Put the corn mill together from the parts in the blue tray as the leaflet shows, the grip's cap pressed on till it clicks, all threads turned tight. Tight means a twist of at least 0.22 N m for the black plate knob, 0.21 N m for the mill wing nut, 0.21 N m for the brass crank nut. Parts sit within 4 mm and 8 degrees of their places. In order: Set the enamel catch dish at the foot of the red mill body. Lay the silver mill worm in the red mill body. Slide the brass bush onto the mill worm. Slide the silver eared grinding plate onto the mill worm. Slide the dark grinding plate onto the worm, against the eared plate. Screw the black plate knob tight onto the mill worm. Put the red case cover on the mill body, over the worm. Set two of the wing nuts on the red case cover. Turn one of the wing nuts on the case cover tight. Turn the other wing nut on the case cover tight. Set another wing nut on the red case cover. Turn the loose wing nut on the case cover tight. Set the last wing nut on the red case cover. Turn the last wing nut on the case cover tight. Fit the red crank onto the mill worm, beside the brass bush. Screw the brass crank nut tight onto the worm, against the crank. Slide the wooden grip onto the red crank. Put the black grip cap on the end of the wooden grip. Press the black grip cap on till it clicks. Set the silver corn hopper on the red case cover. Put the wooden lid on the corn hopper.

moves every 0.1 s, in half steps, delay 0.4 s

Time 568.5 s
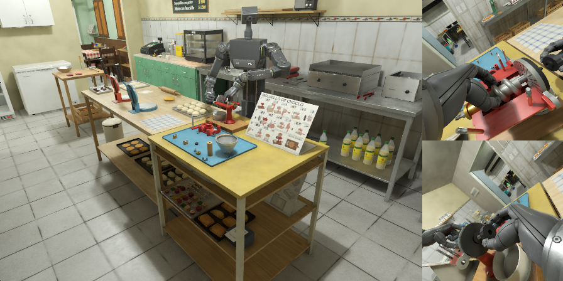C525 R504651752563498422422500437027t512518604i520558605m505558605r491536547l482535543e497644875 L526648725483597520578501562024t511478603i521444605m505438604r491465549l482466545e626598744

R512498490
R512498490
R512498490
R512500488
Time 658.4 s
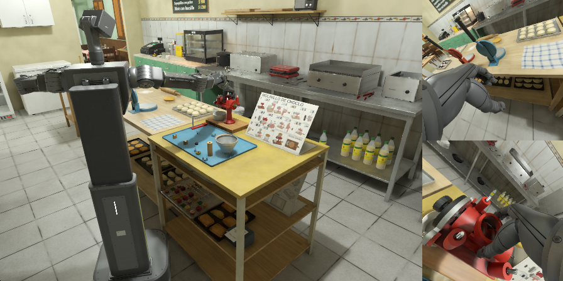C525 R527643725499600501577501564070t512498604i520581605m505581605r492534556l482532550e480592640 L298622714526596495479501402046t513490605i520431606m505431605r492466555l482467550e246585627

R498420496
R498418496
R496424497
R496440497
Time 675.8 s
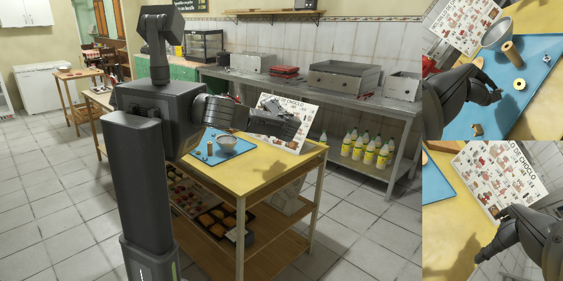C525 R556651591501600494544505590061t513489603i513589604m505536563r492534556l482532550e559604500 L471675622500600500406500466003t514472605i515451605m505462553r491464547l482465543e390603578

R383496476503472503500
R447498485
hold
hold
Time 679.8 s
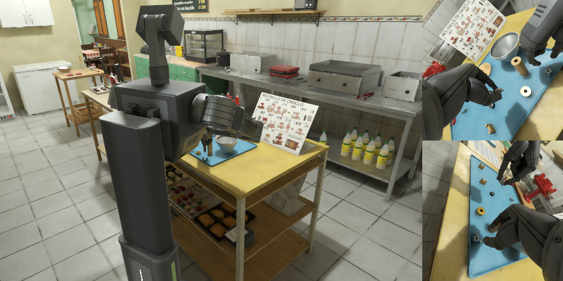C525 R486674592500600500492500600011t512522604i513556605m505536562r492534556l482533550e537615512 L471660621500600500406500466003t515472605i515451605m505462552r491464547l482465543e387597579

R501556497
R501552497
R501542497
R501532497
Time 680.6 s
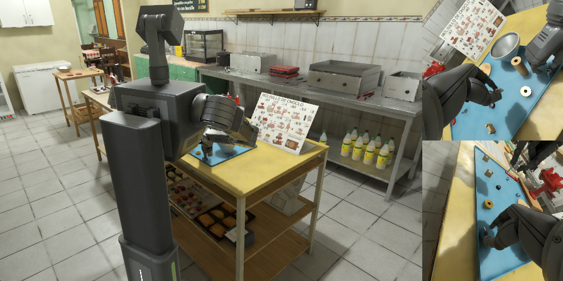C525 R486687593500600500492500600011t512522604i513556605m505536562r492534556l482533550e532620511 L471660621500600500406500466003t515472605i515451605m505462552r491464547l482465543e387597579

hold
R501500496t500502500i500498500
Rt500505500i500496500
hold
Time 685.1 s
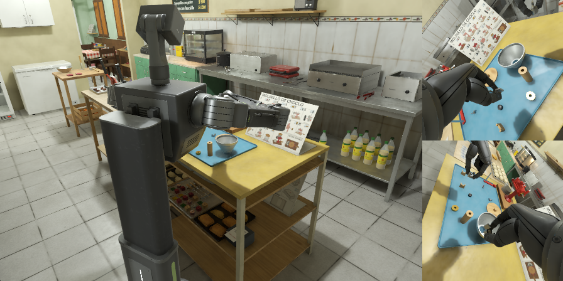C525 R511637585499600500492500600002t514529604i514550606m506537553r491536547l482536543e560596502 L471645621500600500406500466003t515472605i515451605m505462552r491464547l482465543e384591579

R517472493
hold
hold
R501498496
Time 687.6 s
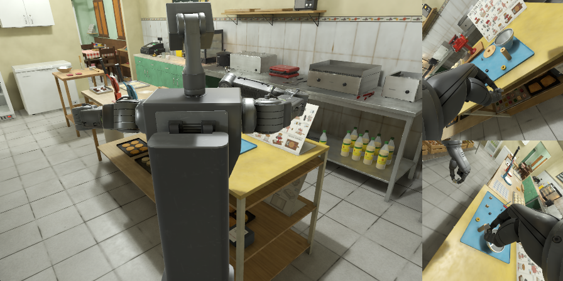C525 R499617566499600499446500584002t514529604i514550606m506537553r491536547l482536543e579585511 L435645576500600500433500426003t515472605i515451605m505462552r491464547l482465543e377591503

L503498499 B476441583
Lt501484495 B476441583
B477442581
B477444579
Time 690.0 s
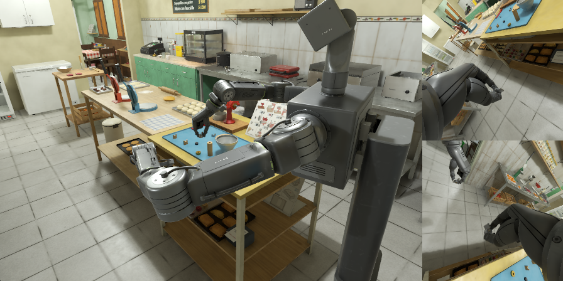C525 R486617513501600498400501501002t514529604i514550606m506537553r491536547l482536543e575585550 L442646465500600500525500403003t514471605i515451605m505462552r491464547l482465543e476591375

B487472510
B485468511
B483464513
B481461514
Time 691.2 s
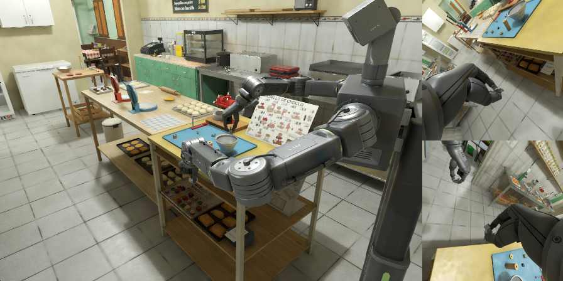C525 R519617525501600498400500490002t513529604i514550606m506537553r491536547l482536543e602585570 L480645473500600500535500406003t514471605i515451605m505462552r491464547l482465543e520591385

B471436522
B470436523
B470435523
B469433524
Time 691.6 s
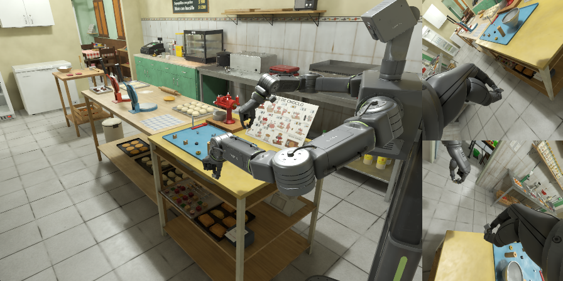C525 R538617534501600498401500484002t514529604i514550606m506537553r491536547l482536543e618585584 L503645479500600500541500409003t514471605i515451605m505462552r491464547l482465543e547591395

B469432524
B468433524
B468433523
B469433523
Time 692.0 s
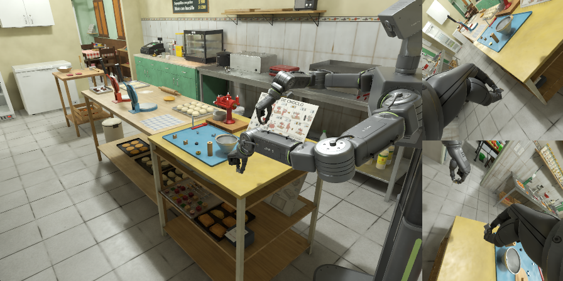C525 R558617546501600498403500477002t514529604i514550606m506537553r491536547l482536543e634585600 L527645488500600500547500412003t514471605i515451605m505462552r491464547l482465543e577591407

B469433524
B469434524
B470435523
B471436522
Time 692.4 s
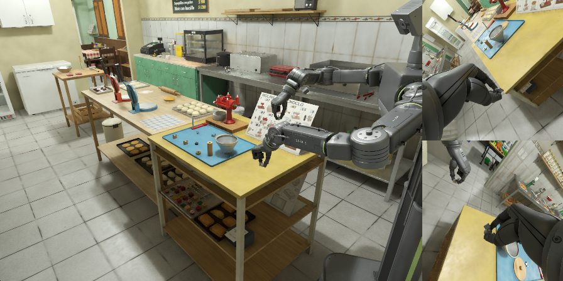C525 R579617559501600498405500470002t514529604i514550606m506537553r491536547l482536543e650585619 L551645500500600500554500416003t514471605i515451605m505462552r491464547l482465543e607591422

B471438522
B472440521
B473442520
B474444520
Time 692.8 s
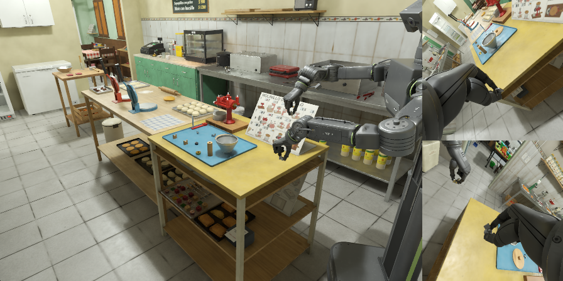C525 R597617573501600498407500463002t514529604i514550606m506537553r491536547l482536543e664585638 L574645512500600500559500420003t514471605i515451605m505462552r491464547l482465543e636591439

B475447519
B476449518
B477452517
B479456516
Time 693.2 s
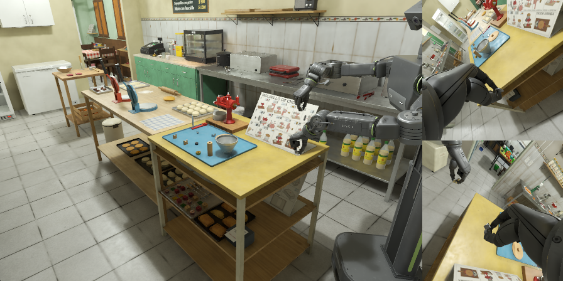C525 R615617589501600498410500457002t514529604i514550606m506537553r491536547l482536543e678585661 L596645526500600500565500424003t514471605i515451605m505462552r491464547l482465543e666591460

B481460514
B482463513
B484466512
B486470511
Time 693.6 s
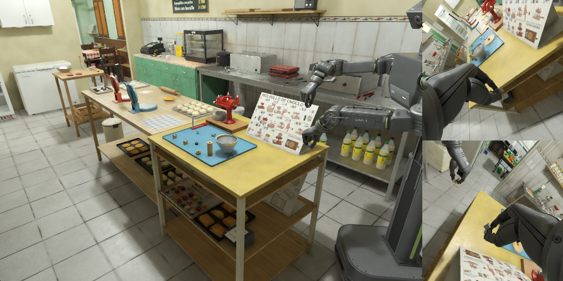C525 R626617600501600498412500453002t514529604i514550606m506537553r491536547l482536543e685585673 L610645537500600500569500427003t514471605i515451605m505462552r491464547l482465543e681591472

Rt500513495 B488475509
B489479507
B491482506
B494486505
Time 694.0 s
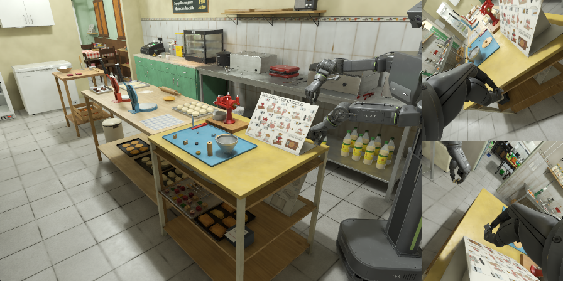C525 R634617609501600498414500449002t514529604i514550606m506537553r491536547l482536543e691585685 L621645545500600500571500430003t514471605i515451605m505462552r491464547l482465543e695591484

B496491503
B498496502
B500498501
B501496502
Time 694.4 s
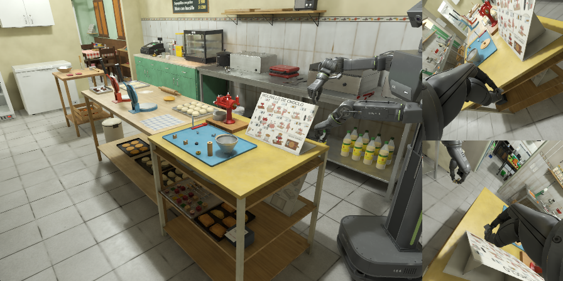C525 R640617615501600498415500447002t513529604i514550606m506537553r491536547l482536543e695585694 L628645551500600500573500432003t514471605i515451605m505462552r491464547l482465543e704591493

B503492503
B505487505
B506483507
Rt503513495 B507478509
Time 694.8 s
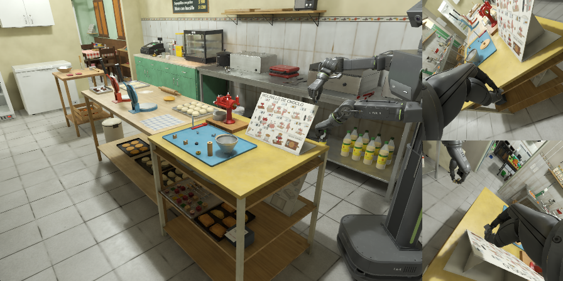C525 R640617616501600499415500447002t513529604i514550606m506537553r491536547l482536543e695585695 L628645552500600500573500432003t514471605i515451605m505462552r491464547l482465543e705591494

B509474511
B511470513
B513467514
B514463515
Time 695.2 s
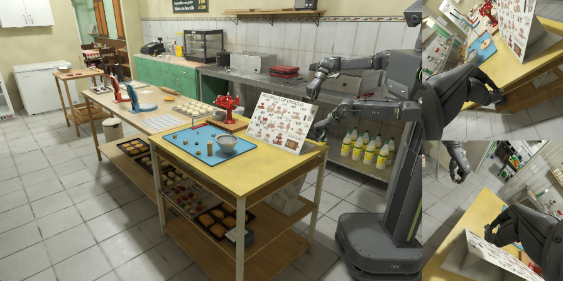C525 R638617620501600499416500445002t513529604i514550606m506537553r491536547l482536543e692585699 L627645555500600500574500433003t514471605i515451605m505462552r491464547l482465543e705591498

B515459517
B516455519
B518452520
B519449521
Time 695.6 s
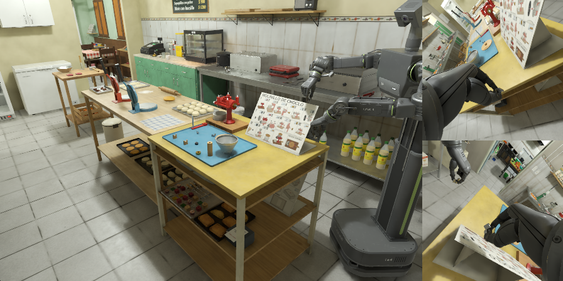C525 R633617628501600499418500442002t514529604i514551606m506537553r491536547l482536543e685585709 L625645563500600500577500436003t514471605i515451605m505462552r491464547l482465543e706591508

B520446523
B521443524
B522441525
B523439526
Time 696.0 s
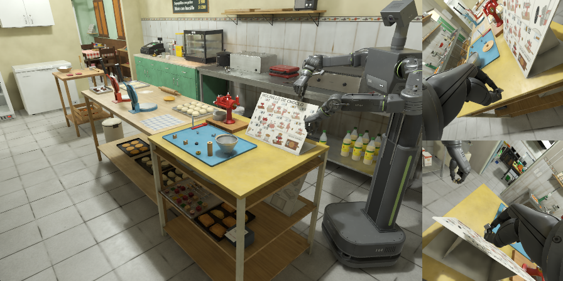C525 R624617642501600499422500437002t514529604i514551606m506537553r491536547l482536543e669585728 L621645577500600500581500442003t514471605i515451605m505462552r491464547l482465543e705591529

B524437526
B525435527
B526433528
B526432529
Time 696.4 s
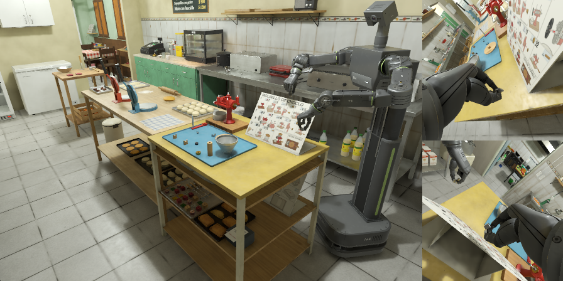C525 R614617657502600499428500431002t514529604i514551606m506537553r491536547l482536543e652585745 L615645591500600500585500448003t514471605i515451605m505462552r491464547l482465543e702591550

B526431529
Rt500513496i501485494 B526431529
B526431529
B526430529
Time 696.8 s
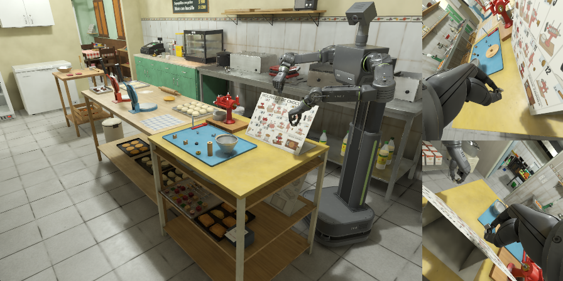C525 R602617671502600499433500426002t514529604i514551606m506537553r491536547l482536543e636585759 L608645606500600500589500454003t514471605i515451605m505462552r491464547l482465543e699591568

B527430529
B527431529
B526432529
B525433528
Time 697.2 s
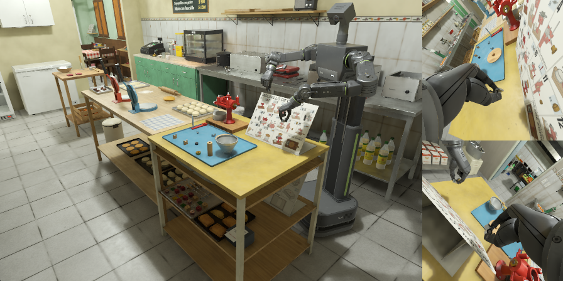C525 R586617686502600499440500420002t514529604i513550605m506537553r491536547l482536543e613585777 L599645622500600500593500463003t514471605i515451605m505462552r491464547l482465543e692591592

B525434528
B525435527
B524437526
B523440525
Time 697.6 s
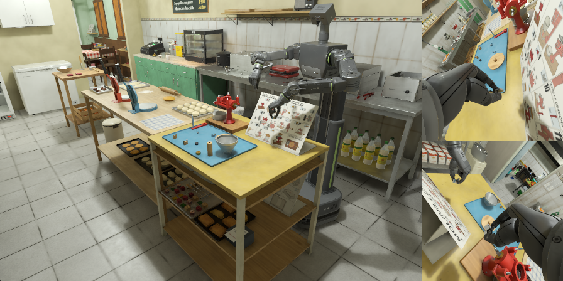C525 R567617702502600499448500415002t513529604i513550605m506537553r491536547l482536543e581585797 L586645639501600500596499472003t514471605i515451605m505462552r491464547l482465543e681591621

B522442525
B521444524
B519447522
B518450521
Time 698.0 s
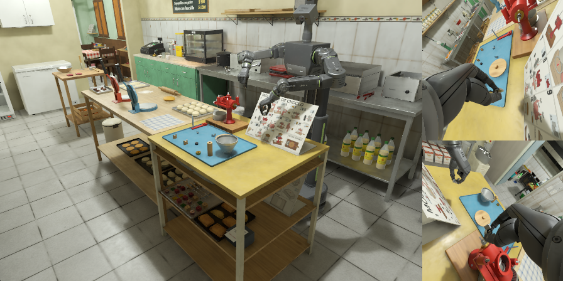C525 R553617712502600499454500411002t513529604i513550605m506537553r491536547l482536543e563585806 L576645650501600500598499479003t514471605i515451605m505462552r491464547l482465543e673591637

B518453520
B516456518
B515460516
B513464515
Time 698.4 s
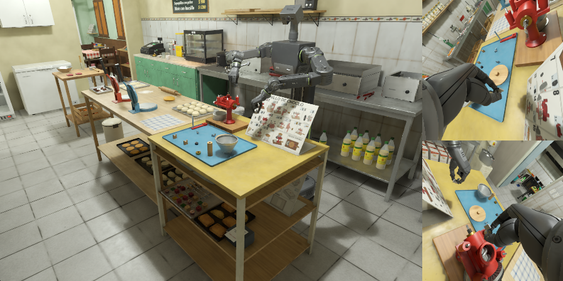C525 R538617720502600500461500408002t513529604i513550605m506537553r491536547l482536543e541585815 L565645661501600500599499486003t514471605i515451605m505462552r491464547l482465543e663591655

B512468514
B510471512
B509475510
Rt501514495i503487495 B507480509
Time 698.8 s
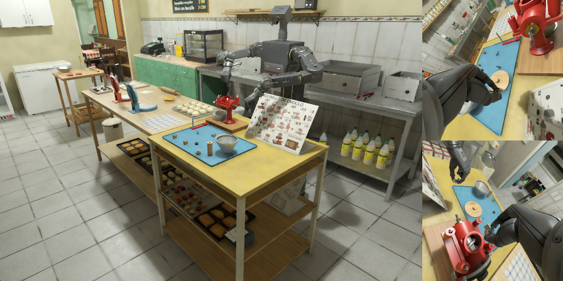C525 R526617726502600500466500406002t513529604i513550605m506537553r491536547l482536543e523585822 L556645668501600500600499491003t514471605i515451605m505462552r491464547l482465543e654591668

B506484507
B504488505
B503493503
hold
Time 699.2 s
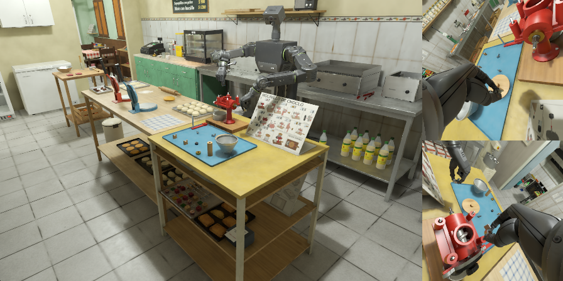C525 R518617730502600500469500405002t513529604i513550605m506537553r491536547l482536543e511585825 L551645673501600500600499495003t514471605i515451605m505462552r491464547l482465543e648591677

hold
hold
hold
hold
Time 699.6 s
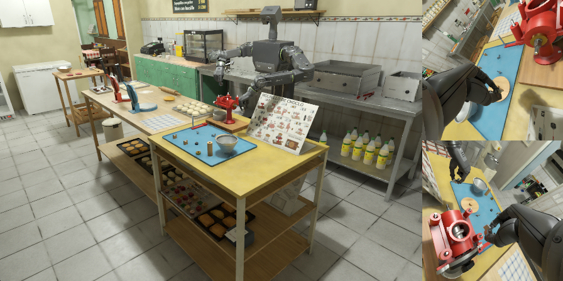C525 R515617731502600500470500405002t512529604i515550605m506537553r491536547l482536543e506585826 L548645674501600500600499496003t514471605i515451605m505462552r491464547l482465543e645591680

Rt503514495i500487495
hold
hold
hold
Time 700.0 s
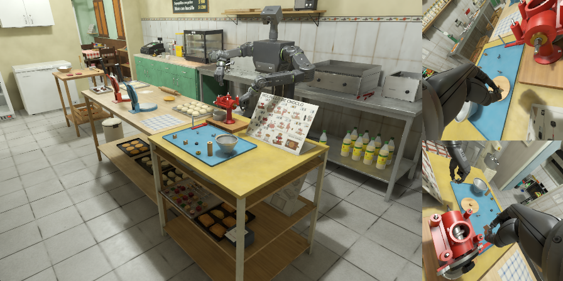C525 R516617730502600500470500405002t512529604i515550605m506537553r491536547l482536543e506585826 L549645674500600500600500496003t514471605i515451605m505462552r491464547l482465543e645591680

Re499488498
Re496460501
Re494434502
Re497420503 Le496504501
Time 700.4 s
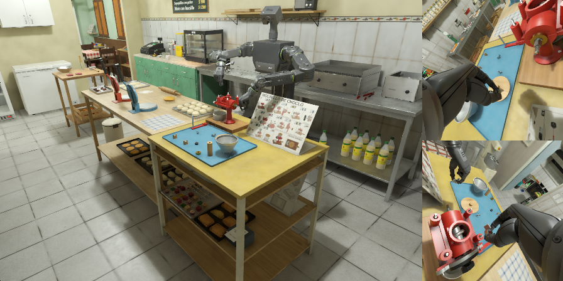C525 R516617730502600500470500405002t513529604i513550605m506537553r491536547l482536543e506585826 L549645674500600500600500496003t514471605i515451605m505462552r491464547l482465543e645591680

Re500416497
Re503420500
hold
hold
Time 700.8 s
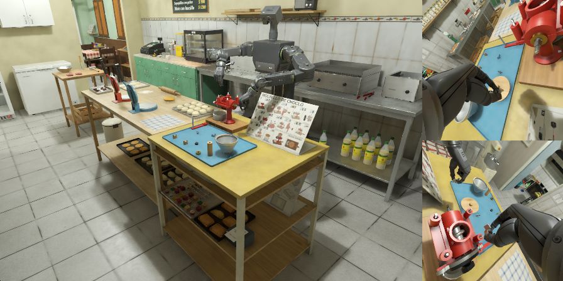C525 R516617730502600500470500404002t513529604i513550605m506537553r491536547l482536543e505580827 L549645674500600500600500496003t514471605i515451605m505462552r491464547l482465543e645591680

hold
hold
hold
R498504501
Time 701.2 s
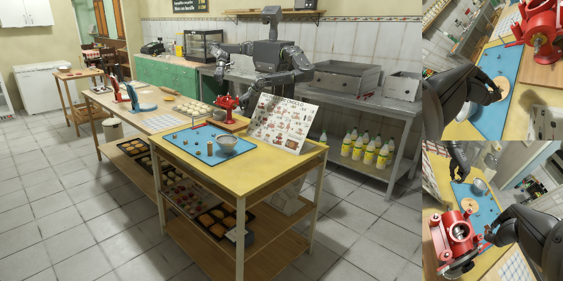C525 R516617730502600500470500405002t514529604i513550605m506537553r491536547l482536543e506567827 L549645674500600500600500496003t514471605i515451605m505462552r491464547l482465543e645591680

R496512498500498500500
R488528495e501510489
R481540490500496500500
R477550488498496501500
R477552488498494501500
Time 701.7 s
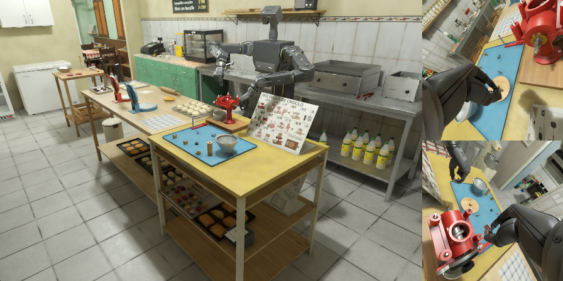C525 R515618730502600500470500405002t514529604i513550605m506537553r491536547l482536543e506567827 L549645674500600500600500496003t514471605i515451605m505462552r491464547l482465543e645591680

R481542490
R486530496
R493516498
hold
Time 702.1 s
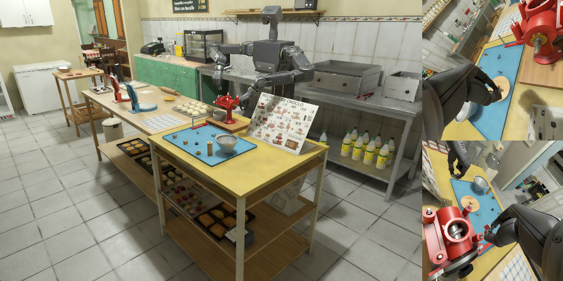C525 R512625728502600500472501404002t514529604i513550605m506537553r491536547l482536543e506569825 L549645674500600500600500496003t514471605i515451605m505462552r491464547l482465543e645592680

hold
hold
hold
R501502504497500500500
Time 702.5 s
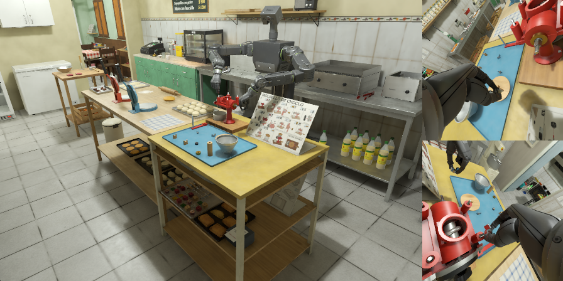C525 R510630727502600500474500403002t514529604i513550605m506537553r491536547l482536543e506573824 L549645674500600500600500496003t514471605i515451605m505462552r491464547l482465543e645592680

R502504506
R504508505494500499500
R504510505494500499500
R504512505494500499500
R504512505
R503514503
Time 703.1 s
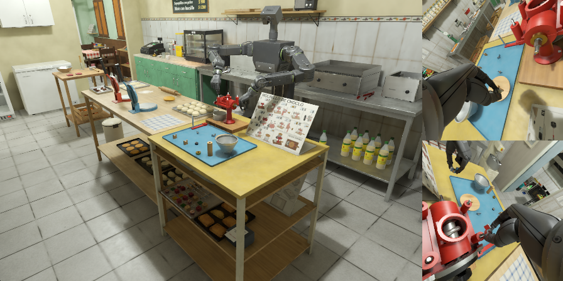C525 R510630727502600499474499403002t514529604i513550605m506537553r491536547l482536543e506573824 L549645674500600500600500496003t514471605i515451605m505462552r491464547l482465543e645592680

R501514502
R500514503
R501514504
R501514504
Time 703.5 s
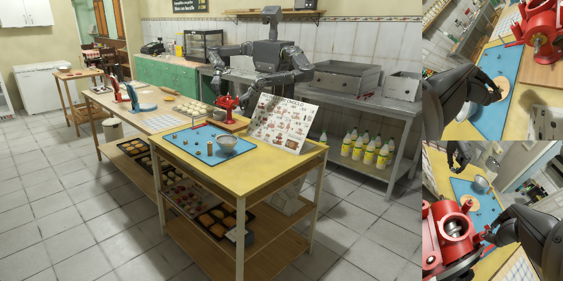C525 R510632727502600496474497403002t514529604i513550605m506537553r491536547l482536543e506575825 L549645674500600500600500496003t514471605i515451605m505462552r491464547l482465543e645592680

R503512503t500515495
hold
hold
Lt503484495i501516494
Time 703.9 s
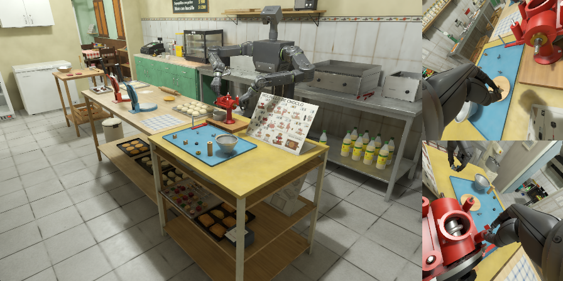C525 R510635727502600496474497403002t514529604i513550605m506537553r491536547l482536543e506577825 L549645674500600500600500496003t514471605i515451605m505462552r491464547l482465543e645592680

hold
hold
Rt501512495i502489496
Rt500505499i501495499 Lt499485495
